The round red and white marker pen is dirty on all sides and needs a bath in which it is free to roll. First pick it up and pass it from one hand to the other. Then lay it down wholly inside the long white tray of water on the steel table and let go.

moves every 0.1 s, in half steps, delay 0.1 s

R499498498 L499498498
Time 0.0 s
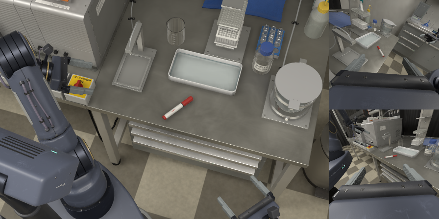C565 R549839346447524581584503554110e549763261 L439830436592538502512475404110e407740402

Re503508486
Re508522462
Re511532448
R498500496e510538446
Re508542447
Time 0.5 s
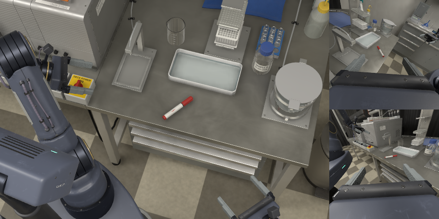C565 R549839346447525581584503554110e550767255 L439830436592538502512475404110e407740402

Re507544449
Re506546452
Re506552452
Re504556453
Re503556460
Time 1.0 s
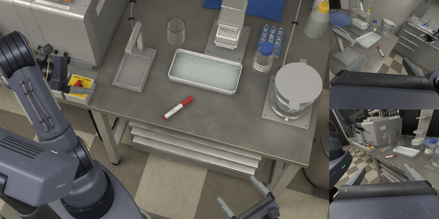C565 R549839346447525581584504554110e552779241 L439830436592538502512475404110e407740402

Re501554467
Re501562467
Re499566468
Re497564473
Re495562478
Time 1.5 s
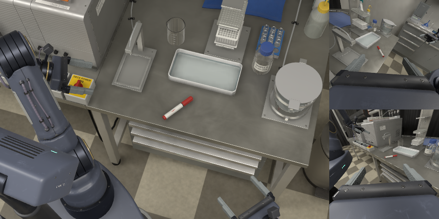C565 R549839346447525581584503554110e552794232 L439830436592538502512475404110e407740402

R495500504500502500460e497560482 Le500500500
R484504524496512500460e499530492
R469510545492522501460e504496509
R458518561486528502500e509476522 Le500504500
R457518568486532502460e516468532
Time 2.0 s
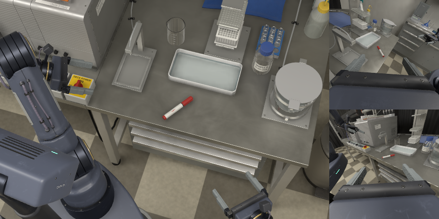C565 R545841352455528585589506545099e552804229 L439830436592538502512475404110e407740402

R455516569486534502460e521456550
R455522569484536503473e523452571
R456520566483536501500
R453520568485536500500
R454518567486534502500
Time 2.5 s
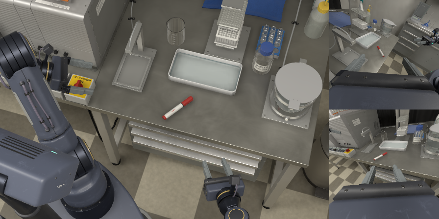C565 R534846371482540590598512514050e557793245 L439830436592538502513475404110e407740402

R456518566486534502500
R457520564483534501500
R455520562483536501500
R457520562485536500500e462464653
R457520562485534500500
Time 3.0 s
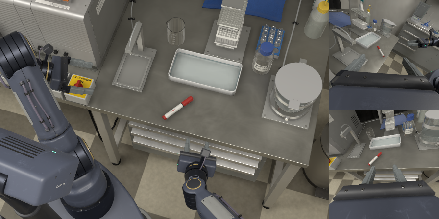C565 R522852389509552585597514481050e557780282 L439830436592538502513475404110e407740402

R454518565486534502500
R453518563484536503500
R454518561484536503500
R454518561485534500500
R452518561485534500500
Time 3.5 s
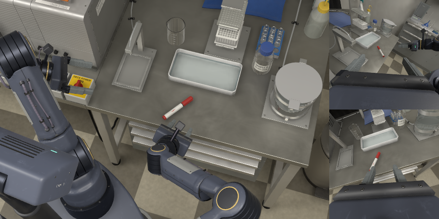C565 R510857406533563570586510450050e541777316 L439830436592538502513475404110e407740402

R452520561484534503500
R454526561484534503500
R457536562486534502500
R469552556489528500500
R486568549492522501500
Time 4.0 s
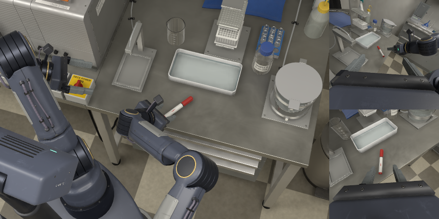C565 R498865423550572547567502426050e518786340 L439830436592538502513475404110e407740402

R503568533496512502500
R510556518
R508532508
R505512502
hold
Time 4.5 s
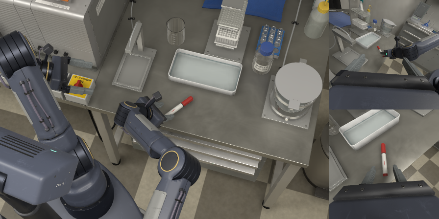C565 R499879429553574541561500421050e508799348 L439830436592538502512475404110e407740401

R499498498500500500500
R499498498
hold
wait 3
R498496496
hold
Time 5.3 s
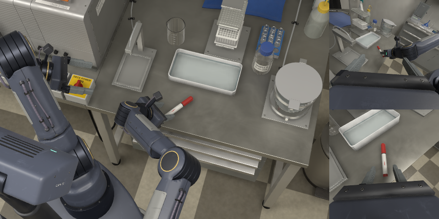C565 R499879429553574541561500421050e508800348 L439830436592538502512475404110e407740401

hold
R501500497
R510518504
R517538510
R518542512500498500500
R515532509500498500460
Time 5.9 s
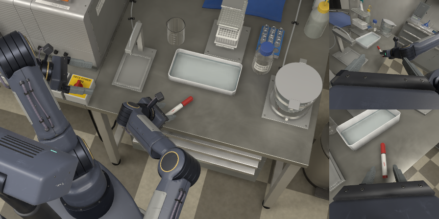C565 R501883431553574541561500421050e507803349 L439830436592538502512475404110e407740401

R510516502502500499460
R504506500502500499460
hold
R499500498500500500464
hold
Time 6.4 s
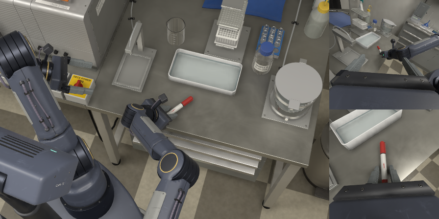C565 R503888432553574542561500421022e507806349 L439830436592538502512475404110e407740401

hold
hold
hold
R499468498500498500500 L511502500505506502460
R501440497500494500500 L524504501512510502460
R507430501499484498500 L536506502516514502460
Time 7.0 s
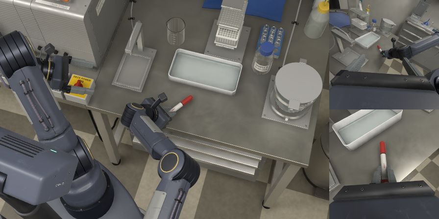C565 R503884432553574542562500422016e507805349 L441830436592539501510478403110e407740402

R510440502498472496500 L540506503517518504500
R510450504500464494500 L543506504519520505460
R512462502500462494500 L545508503522520506468
R510470502500464494500 L545508503522520506500
R510474502500464496500 L545508505519520505500
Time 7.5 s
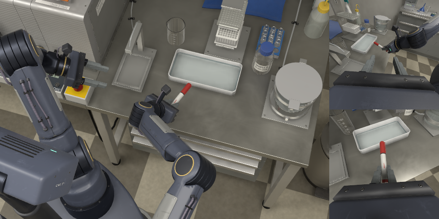C565 R506871433543572555581496442016e517793343 L452833438590543492494495400050e409740403

R510478502500464496500 L545508505519520505500
R510480502500462496500 L547508504521520504500
R509480501500462496500 L545508505521520504500
R509482501500464496500 L545508505519520505500
R509484501500464494500 L545510505520520507500
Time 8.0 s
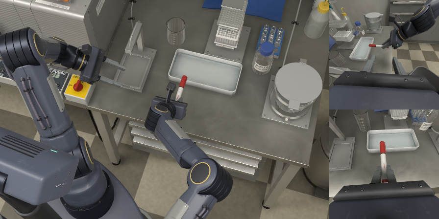C565 R508866434525571566596492472016e527788336 L464835440586549484475512404050e411741405

R509484501500464494500 L545510505522520506500
R509486501500462496500 L544508506521520504500
R508486499500462496500e525496477 L544508506521520504500
R508486499500464494500e522500480 L544508507521518504500
R508484499500464494500 L545510505522520506500
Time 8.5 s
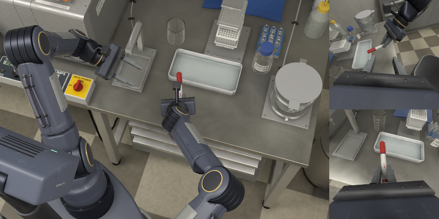C565 R511862435506570571599487505016e533785329 L476838442580556479457528414050e414742409

R508484499500462494500 L545510505520520507500
R508484499500462496500 L544508506519520505500
R508486499500462496500 L545508505521520504500
R507486497500464494500 L544508507521520504500
R507486497500464494500 L542508506519518505500
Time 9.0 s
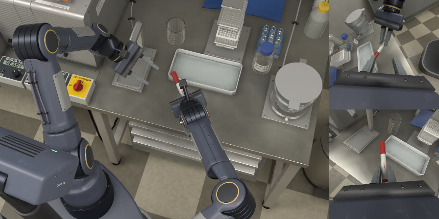C565 R513859435486571569591483537016e541792323 L489841444573564476441540430050e419745413

R507486497500464494500 L537508506518516506500
R507488495500468496500 L532506504517514504500
R505490496501474497500 L528504504514512503500
R503494497501486497500 L515500500507508501500
L504498500
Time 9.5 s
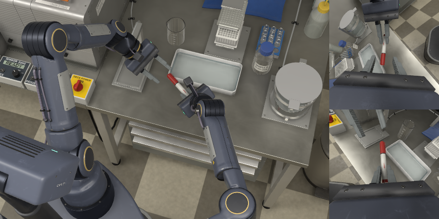C565 R515856435470572563577480560016e545804321 L498844446567570476431547445050e423747416

hold
R498498496500500500500
hold
hold
L498498496
L498496494
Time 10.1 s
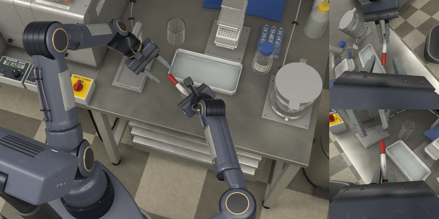C565 R515856435470572562577479561016e545804321 L498843446567570475430547445050e424747416

hold
hold
hold
L514518496
L528536495
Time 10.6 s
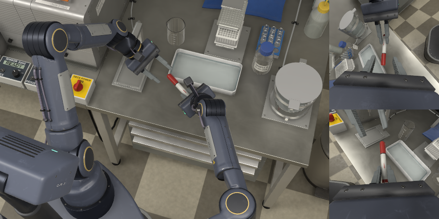C565 R515856435470572563577479561016e545804321 L498843446567570476431547445050e424747416

L536548493e514536538
L534544494
L526536494
L521526493502498499460
L512514497502498499460
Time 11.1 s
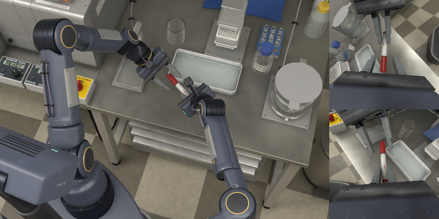C565 R515856435470572562577479561016e545804321 L506855445567570475430547445050e427754424

L506504498500500500460
hold
L499498498500500500460
hold
hold
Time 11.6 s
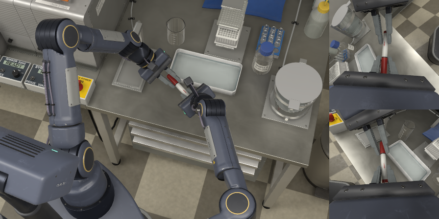C565 R515856435470572562577479561016e545804321 L507856445567570476431547445019e428756425

hold
hold
hold
R499498498500500500530
hold
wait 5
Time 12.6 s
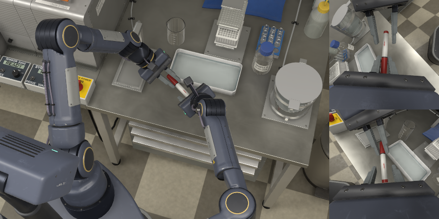C565 R515856435470572562577479561046e545804321 L507856445567570476431547445019e428756425

hold
R503484488
R509460470
R518440451 L504502505499496503500
R524436438 L513508516493488505500
R529442429 L524516527487482510500
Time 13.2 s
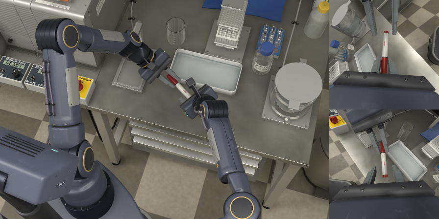C565 R517849430470572563577479561046e548799316 L508857445567571476431546444019e429756425

R530452427 L530520535485478511500
R530466431 L532522541483474511500
R526474439 L531522543483472511500
R518484455 L532522541483474511500
R508492477 L532522541483474511500
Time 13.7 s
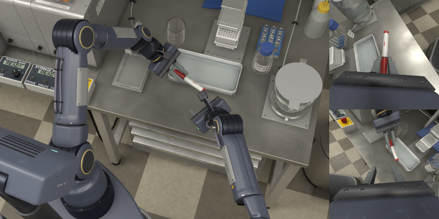C565 R525838412470572563577479560046e556792298 L515862455564574479441530425019e439762429

L533524543483474511500
L532522541483474511500
L532522539484474513500
L529520538486476513500
L525518535487478510500
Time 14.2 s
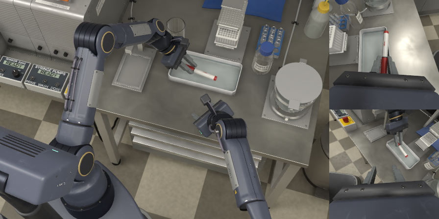C565 R526838410470572562577479561046e556792296 L524869466560578481458511410019e451771432

L523516529488480507500
L517510519492486506500
L508504508
hold
hold
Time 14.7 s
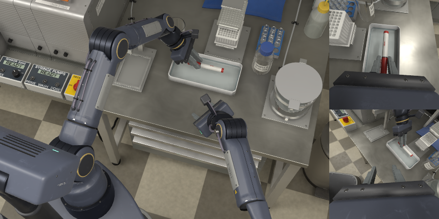C565 R526838410470572562577479561046e556792296 L529873473558580482471500404019e459778433

L501520497
L504544498
L506552498
L504544498
L503536497
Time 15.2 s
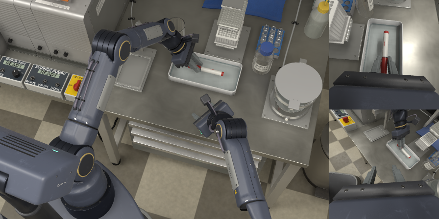C565 R526838410470572562577479561046e556792296 L530880473558580482471500404019e460784434

L502526499
L501512497
hold
hold
hold
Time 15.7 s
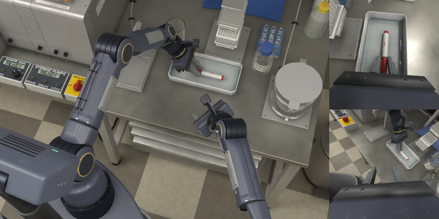C565 R526838410470572562577479561046e556792296 L530887473558580482471500404019e461789435

L499498498
hold
L500498500
hold
hold
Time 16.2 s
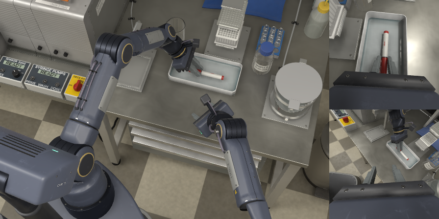C565 R526838410470572562577479561046e556792296 L531887473558580482471500404019e461789435

hold
L499496498500500500521
hold
hold
hold
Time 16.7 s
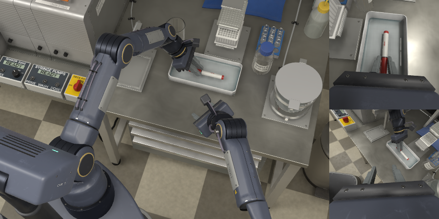C565 R526838410470572562577479561046e556792296 L531887474558580482471500404019e461789435

hold
hold
hold
hold
L495484498
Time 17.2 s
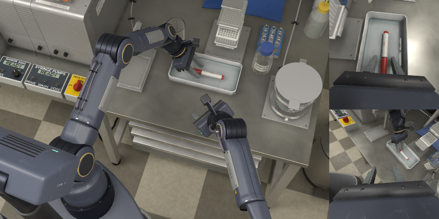C565 R526838410470572562577479561046e556792296 L531887474558580482471500404040e461789435

L487458501
L477432501
L467418499
L458410494
L453412485
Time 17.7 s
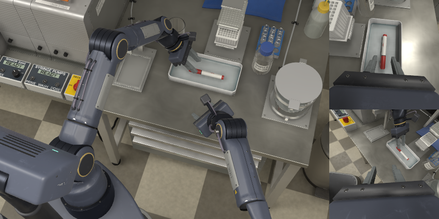C565 R526838410470572562577479561046e556792296 L526875474558580483471500404040e457779433

L452418479
L451422475
L452430474
L458442477
L471460482
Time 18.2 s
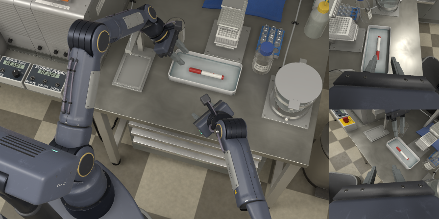C565 R526838410470572562577479561046e556792296 L514854469558580483471500404040e447760426

L487482490
L497494497
hold
hold
hold
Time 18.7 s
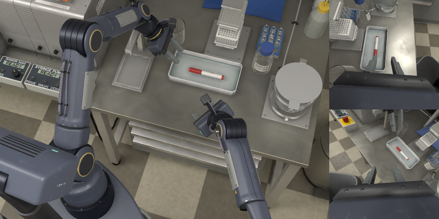C565 R526838410470572562577479561046e556792296 L510849468558580482471500404040e444755423

hold
hold
hold
hold
hold
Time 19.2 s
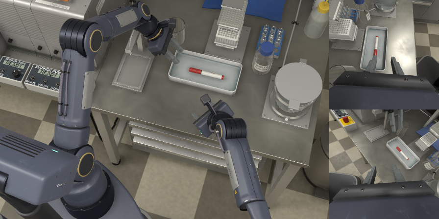C565 R526838410470572562577479561046e556792296 L510849467558580482471500404040e444755423

hold
hold
hold
hold
hold
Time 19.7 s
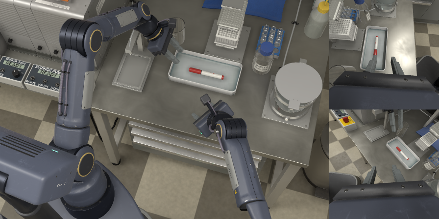C565 R526838410470572562577479561046e556792296 L510849467558580482471500404040e444755423

hold
hold
hold
hold
hold
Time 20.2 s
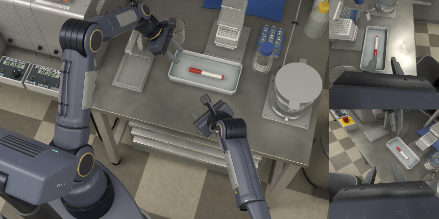C565 R526838410470572562577479561046e556792296 L510849467558580482471500404040e444755423

done
